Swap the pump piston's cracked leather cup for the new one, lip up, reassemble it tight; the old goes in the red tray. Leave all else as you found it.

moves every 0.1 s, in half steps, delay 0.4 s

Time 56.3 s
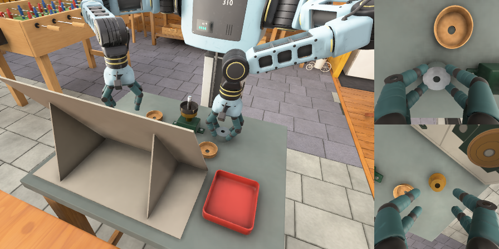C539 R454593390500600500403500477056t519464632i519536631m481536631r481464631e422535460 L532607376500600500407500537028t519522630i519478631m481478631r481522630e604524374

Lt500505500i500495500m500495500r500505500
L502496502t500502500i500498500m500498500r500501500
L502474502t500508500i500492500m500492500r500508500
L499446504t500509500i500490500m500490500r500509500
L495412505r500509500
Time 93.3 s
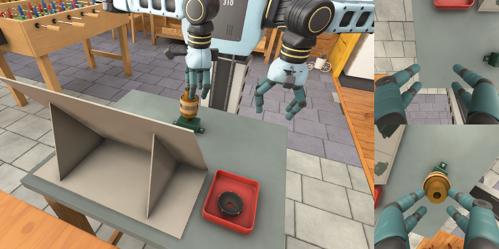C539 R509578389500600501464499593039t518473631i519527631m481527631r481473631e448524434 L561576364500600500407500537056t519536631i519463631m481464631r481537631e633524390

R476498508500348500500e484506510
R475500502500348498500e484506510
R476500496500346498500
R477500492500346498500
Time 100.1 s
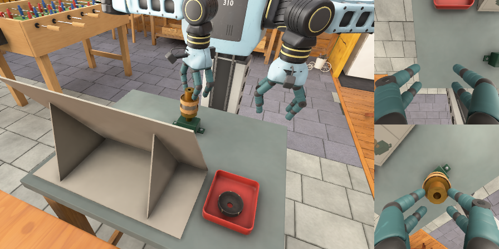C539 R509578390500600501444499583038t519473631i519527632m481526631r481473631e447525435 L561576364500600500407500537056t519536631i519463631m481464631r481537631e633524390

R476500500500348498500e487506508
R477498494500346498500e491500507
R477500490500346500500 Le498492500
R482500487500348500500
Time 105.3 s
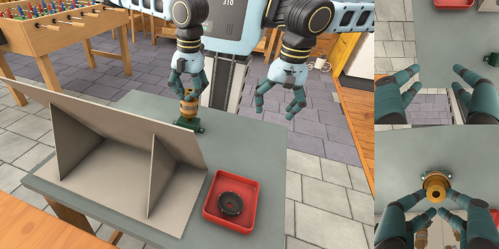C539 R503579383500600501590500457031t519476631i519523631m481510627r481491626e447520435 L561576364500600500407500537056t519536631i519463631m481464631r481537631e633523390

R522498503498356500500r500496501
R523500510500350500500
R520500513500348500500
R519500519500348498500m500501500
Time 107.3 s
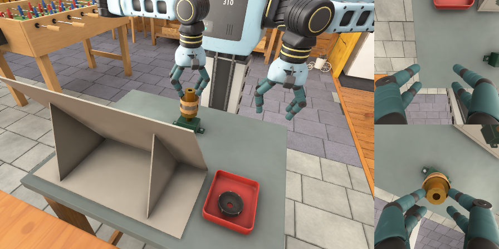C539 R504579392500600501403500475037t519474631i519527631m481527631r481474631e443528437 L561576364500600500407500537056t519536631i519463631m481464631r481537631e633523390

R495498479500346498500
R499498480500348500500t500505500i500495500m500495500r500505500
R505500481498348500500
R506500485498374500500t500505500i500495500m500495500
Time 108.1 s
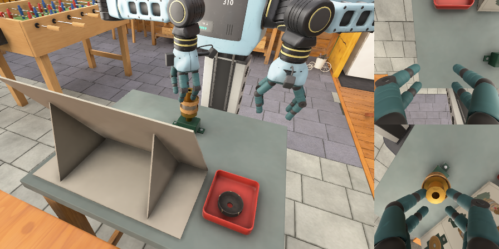C539 R501579385500600501552501415030t519477631i519523631m481522631r481478631e444530436 L561576364500600500407500537056t519536631i519463631m481464631r481537631e633523390

R499500504t500518494i500477491m500479491r500520491
R499500504500502500500t500512496i500485494m500488495r500512495
R499498504500510500500t500510497i500487495m500496498r500504498
R499498506500524500500t500508498i500488496m500503501r500497501
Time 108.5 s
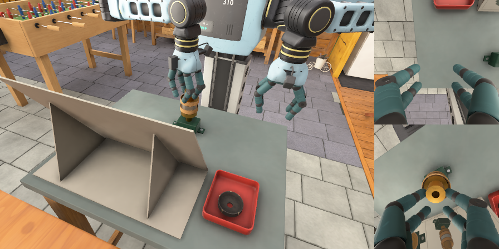C539 R501579384500600501565501424029t519476631i519521632m481519631r481481631e445530435 L561576364500600500407500537056t519536631i519463631m481464631r481537631e633523390

R496498512500564500500i500487496m500501501r500498501
R495498519500604500500t500510497i500485495m500499500r500501500
R496498524500636500500t500512496i500483494m500496498r500504499e486490510
R500498526500648502500t500514495i500481492m500494497r500506497
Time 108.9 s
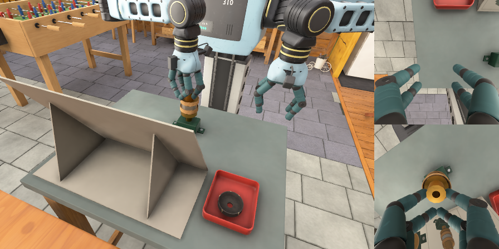C539 R501579384500600501561501421026t518478631i519521631m481508627r481492626e445530436 L561576364500600500407500537056t519536631i519463631m481464631r481537631e633523390

R506498525500652502500t501515495i500479492m500493497r500507497
R510498524500654500500t501516494i500478490m500492496r500507496
R515498521498654500500i500478491m500493497
R520498517500654500500t500515495m500494497r500506497
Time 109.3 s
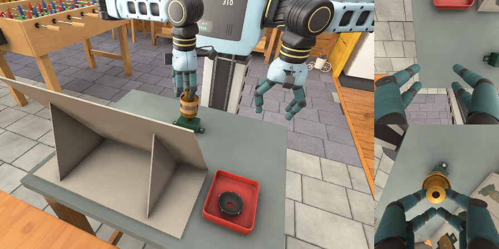C539 R500579387500600501509501400026t518478631i519520631m481507627r481493627e443529437 L561576364500600500407500537056t519536631i519463631m481464631r481537631e633523390

R522498512500654502500i500479491
R525498506500654500500
R526498500500654502500
R525498496498654500500
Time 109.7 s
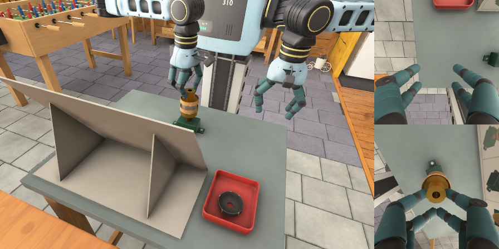C539 R501579391500600501429500430025t518479631i519520631m481506626r481494626e442528438 L561576365500600500407500537056t519536631i519463631m481464631r481537631e633523390

R522500489498654502500
R519500485498654502500
R515498482500654502500
R509498479500654500500
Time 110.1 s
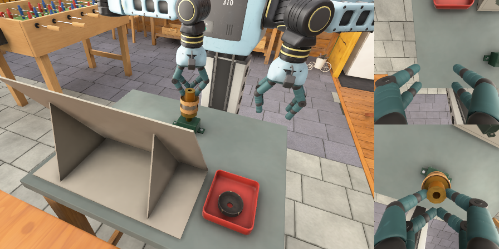C539 R506579392500600501403500522026t518479631i519521631m481506626r481494626e444527436 L561576365500600500407500537056t519536631i519463631m481464631r481537631e633523390

R504498476498654500500t501513496i499478492r500505498
R500498476498654502500i499478492
R494498477500654502500i499478492m500495498
R489500478500654502500t501512496i499478491
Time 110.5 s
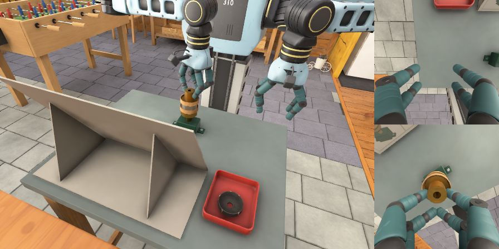C539 R509579390500600501447499585025t518480630i519521631m481506626r481494626e447526435 L561576364500600500407500537056t519536631i519463631m481464631r481537631e633523390

R485500481500652502500i499477491
R480498487500652502500i498478491r500505498
R477498490500652502500i498478491m500496498r500504498
R474498496500652502500i498478491e493482507
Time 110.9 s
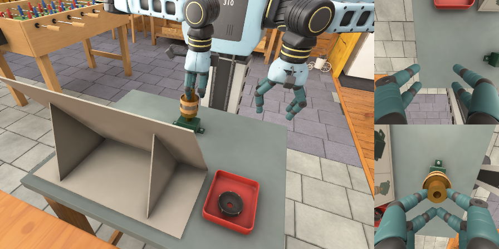C539 R510579386500600501533499595026t518480630i519522631m481506626r481494626e449524434 L561576364500600500407500537056t519536631i519463631m481464631r481537631e633523390

R475498502500652502500i498478491
R477498506498644502500t500509497i499484494m500497498r500503498
R485498508500602500500t500503499i500494498m500499499r500501499
R491498505500554500500t500499500i500501500m500501500r500499500
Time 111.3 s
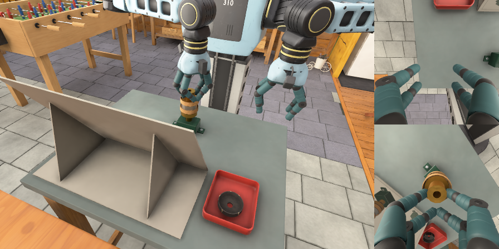C539 R506579383500600501597500523025t518480630i519521631m481506626r481494626e449522434 L561576364500600500407500537056t519536631i519463631m481464631r481537631e633523390

R497498504t500497500i500504500m500503500r500497500
Rt500496500i500505500m500505501r500495501
R502498502500496500500t500494500i500507500m500514503r500487503
R502498502500482500500i500503500m500515504r500485504
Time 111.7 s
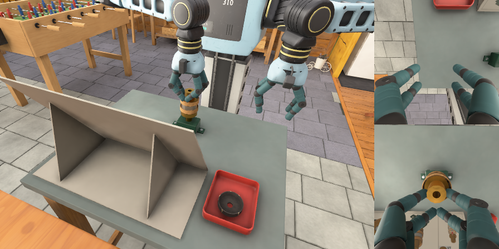C539 R503579383500600501591500459028t518478631i519522631m481507626r481493626e447520435 L561576364500600500407500537056t519536631i519463631m481464631r481537631e633523390

R508500501500442500500t500499500m500514503r500487503
R514500500498398500500m500509502r500491502
R522500501498366498500
R523498506500352498500r500497501
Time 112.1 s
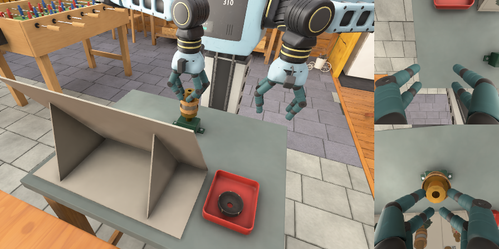C539 R503579383500600501592500460039t518472631i519528631m481517629r481483629e448520435 L561576364500600500407500537056t519536631i519463631m481464631r481537631e633523390

R522498512500348498500
R520498517500348500500
R515498521498348498500m500501500r500499500
R511498522498348498500
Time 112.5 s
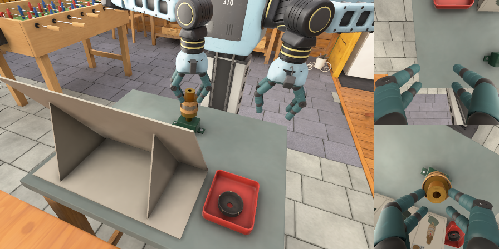C539 R506579383500600501599500515038t518473631i519527631m481525631r481475630e449521434 L561576364500600500407500537056t519536631i519463631m481464631r481537631e633523390

R506500525500348498500
R502500527500348500500
R496500526500348500500
R492498525500348500500
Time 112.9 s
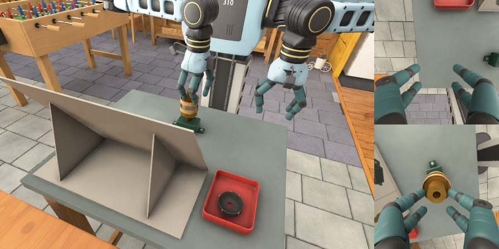C539 R509579385500600501550499587038t518473631i519527631m481526631r481474631e450523433 L561576364500600500407500537056t519536631i519463631m481464631r481537631e633523390

R486498522500346498500
R483498520500346498500
R477500515500348498500
R476500510500348498500
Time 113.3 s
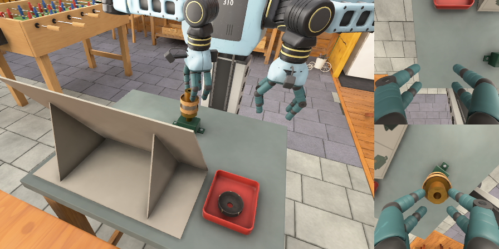C539 R509579389500600501464499593038t518473631i519527631m481527631r481473631e448525434 L561576364500600500407500537056t519536631i519463631m481464631r481537631e633523390

R475500506500348498500
R476498500500348498500
R477498494498348500500
R479500491498348500500
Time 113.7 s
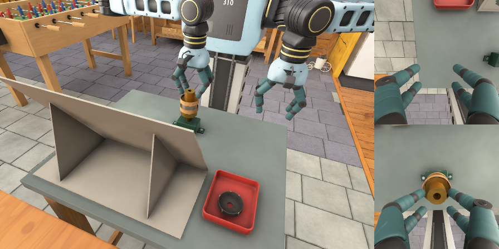C539 R506579392500600501405500530038t518473631i519527631m481527631r481473631e445526436 L561576364500600500407500537056t519536631i519463631m481464631r481537631e633523390

R482500487500348500500
R486500484500348500500
R491498480500348498500
R497498479500346498500t500505500i500495500m500495500r500506500
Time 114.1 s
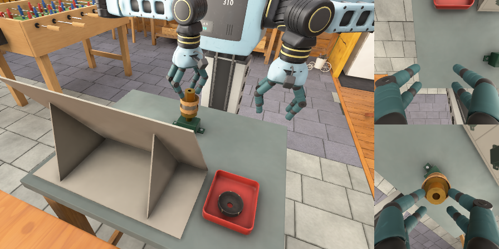C539 R503579391500600501417500444038t518473631i519527631m481527631r481473631e442528438 L561576364500600500407500537056t519536631i519463631m481464631r481537631e633523390

R501500478500346498500t500502500i500497500m500497500r500503500
R507500481498356500500t500509498i500486496m500486496r500514496
R506500487498398500500t500504500i500496500m500496500r500505500
R503498494498446500500t500499501i500496501m500497501
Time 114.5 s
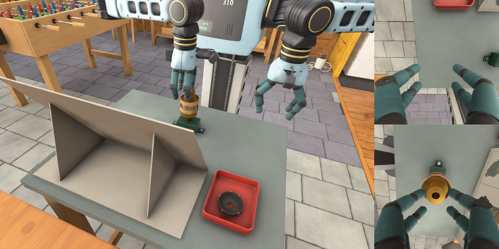C539 R500579388500600501491501400038t518473631i519527631m481527631r481473631e442529437 L561576364500600500407500537056t519536631i519463631m481464631r481537631e633523390

R500498500500480500500t500498501i500503501m500499502r500501502
Rt500508498i500489497m500490497r500509497
Rt500517494i500477490m500478490r500522490
Rt500524491i500467484m500470484r500530484
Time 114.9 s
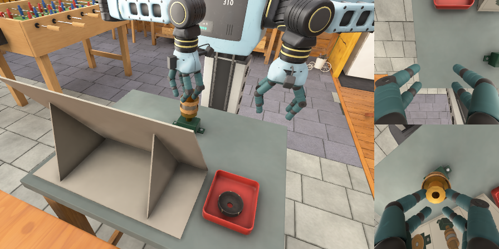C539 R501579384500600501561501421028t518477631i519521630m481518629r481482630e445530436 L561576364500600500407500537056t519536631i519463631m481464631r481537631e633523390

R499498504500504500500t500522491m500478487r500523487
R499498504500512500500t500522491i500468484m500482490r500518490
R497498508500540500500
R494498515500582500500
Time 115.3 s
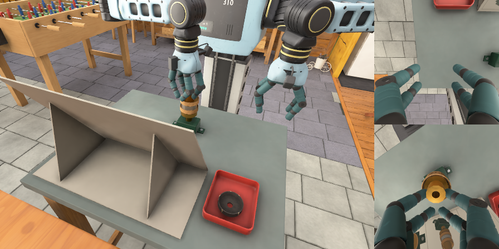C539 R501579384500600501565501424024t518479630i519519630m481506626r481495626e445530436 L561576364500600500407500537056t519536631i519463631m481464631r481537631e633523390

R493498521500616500500
R496498524500636500500
R500498526500642502500e491490507
R506498525500642502500
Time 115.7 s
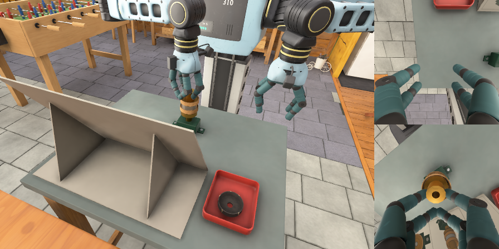C539 R501579385500600501555501416023t518480630i519519630m481505626r481495626e445530436 L561576364500600500407500537056t519536631i519463631m481464631r481537631e633523390

R510498524500642502500
R515498521500644500500
R518498517500644500500
R520498511500644500500
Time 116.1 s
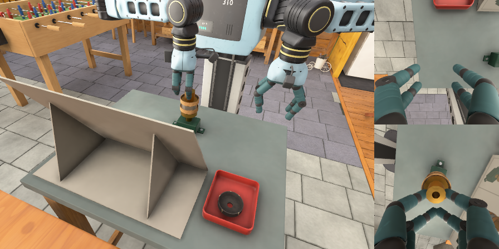C539 R500579389500600501471501404023t518480630i519519630m481505626r481495626e442529438 L561576364500600500407500537056t519536631i519463631m481464631r481537631e633523390

R523498508500644500500
R524498502500644500500
R523498498500644500500
R521498493500642502500
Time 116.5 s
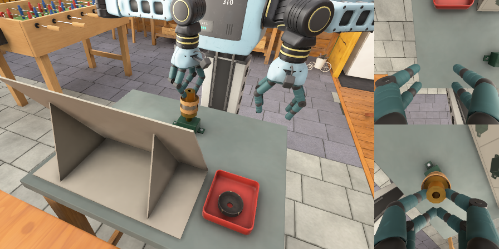C539 R503579392500600501409500458023t518480630i519519630m481505626r481495626e442528438 L561576365500600500407500537056t519536631i519463631m481464631r481537631e633523390

R520500487498642502500
R517500484498644502500e522488487
R513500480498644502500e522484489
R507498479500644500500
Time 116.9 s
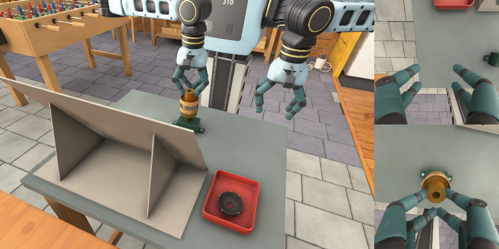C539 R507579392500600501408500540023t518480630i519519630m481505626r481495626e445527436 L561576364500600500407500537056t519536631i519463631m481464631r481537631e633523390

R503498478500638500500
R499498480500626500500
R497500483498612502500
R494498485498598502500i499467483
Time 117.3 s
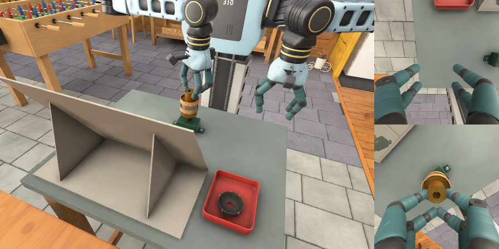C539 R509579390500600501458499591023t518481630i519520631m481505626r481495626e447526435 L561576364500600500407500537056t519536631i519463631m481464631r481537631e633523390

R492498489498586502500
R491498491500578500500
R491498492500572500500
R491498492500568500500
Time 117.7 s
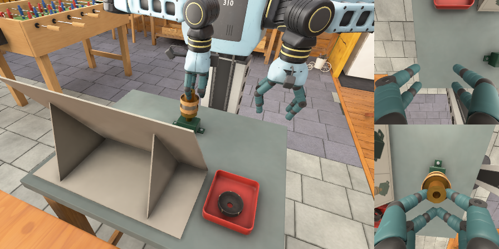C539 R510579386500600501529499596023t518480630i519520631m481505626r481495626e450524434 L561576364500600500407500537056t519536631i519463631m481464631r481537631e633523390

R493498495500554502500t502521492i499467483
R494498497500534502500i499466483
Ri499466482
Ri498466482
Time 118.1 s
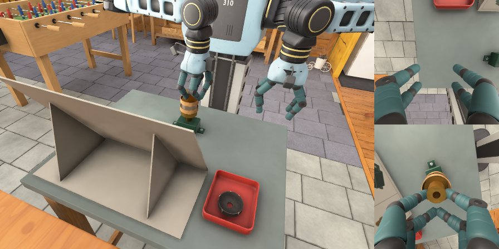C539 R509579384500600501568499573024t517480630i519520631m481505626r481495626e450523433 L561576364500600500407500537056t519536631i519463631m481464631r481537631e633523390

Rt501519492i498466482
Ri498466482
Rt501515495i499473488m500486493r500514493
Rt500505499i500490497m500495498r500505498
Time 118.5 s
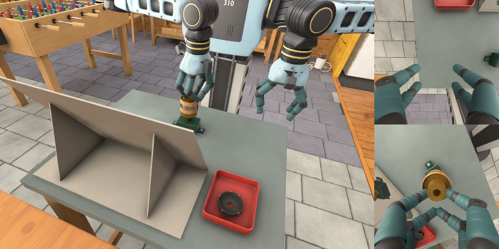C539 R508579383500600501581500559022t518481630i519520631m481505626r481495626e450523433 L561576364500600500407500537056t519536631i519463631m481464631r481537631e633523390

R495498507500498500500t500499500i500501500m500501500r500499500
Rt500497500i500503500m500503500r500497500
Rt500495500i500504500m500505500r500495500
R499500506500496500500t501488500i500510500m500517503r500483503
R499500504i500510499m500519503r500481503
Rt501495500i500507499m500517503r500483503
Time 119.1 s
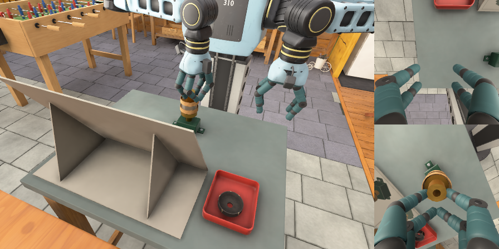C539 R508579383500600501581500559028t518479631i519523631m481507627r481493627e450523434 L561576364500600500407500537056t519536631i519463631m481464631r481537631e633523390

R500496502t500498500i500503500m500512502r500487502
R500474502t500493500i500506500m500514501r500486501
R499450504t500495501i500504501m500509501r500490501
R492426513t500490500i500510500m500513500r500487500
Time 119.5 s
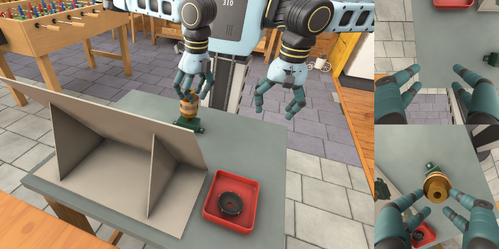C539 R508579384500600501580500560047t519469631i519532631m481524630r481476630e450523434 L561576364500600500407500537056t519536631i519463631m481464631r481537631e633523390

R481416527500498500500t500493500
R461428556m500507500
R442450582
R427470600i500501500
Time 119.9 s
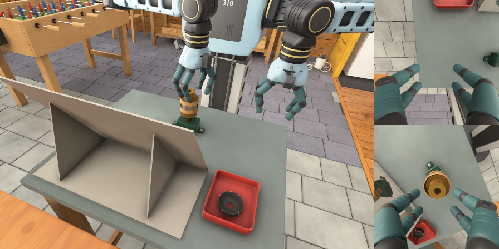C539 R508573384500600501580500560058t519463631i519537631m481536631r481464631e450520434 L561576364500600500407500537056t519536631i519463631m481464631r481537631e633523390

R422478607
R422482609
R425484603
R437488587
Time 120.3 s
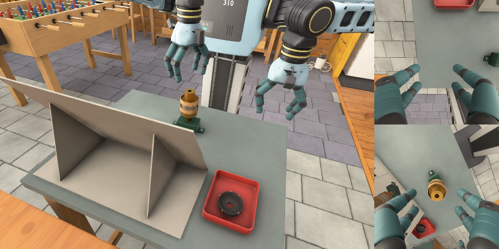C539 R501563393500600500579500561069t519458631i519543631m481543631r481457631e443516439 L561576364500600500407500537056t519536631i519463631m481464631r481537631e633523390

R453492565
R473496540
hold
R497498508
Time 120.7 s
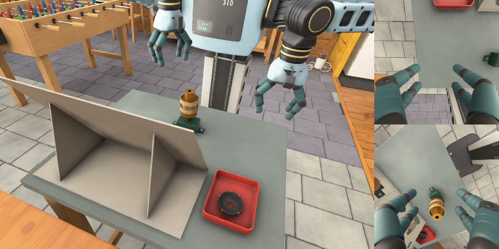C539 R488560410500600499580500561069t519457631i519543631m481543631r481457631e428516454 L561576364500600500407500537056t519536631i519463631m481464631r481537631e633523390

hold
hold
hold
hold
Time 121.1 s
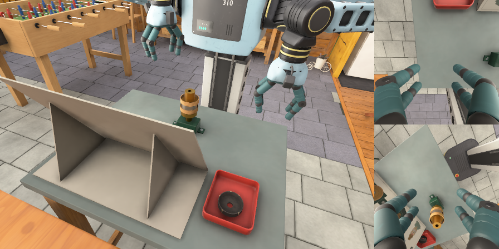C539 R483559416500600500579500561069t519457631i519543631m481543631r481457631e423517461 L561576364500600500407500537056t519536631i519463631m481464631r481537631e633523390

R500500502
hold
hold
hold
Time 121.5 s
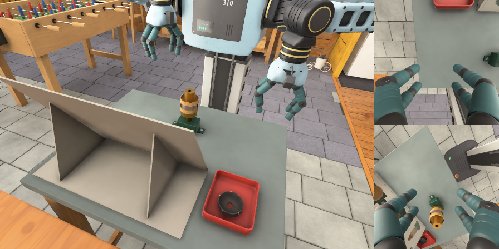C539 R483559416500600501579499561069t519457631i519543631m481543631r481457631e423516461 L561576364500600500407500537056t519536631i519463631m481464631r481537631e633523390

hold
hold
hold
hold
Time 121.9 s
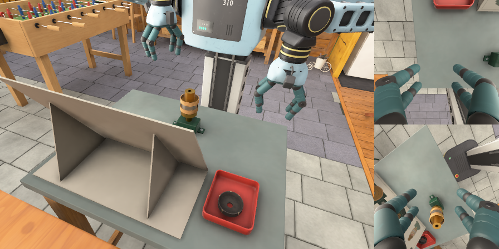C539 R483559416500600501579499561069t519457631i519543631m481543631r481457631e423516461 L561576364500600500407500537056t519536631i519463631m481464631r481537631e633523390

done
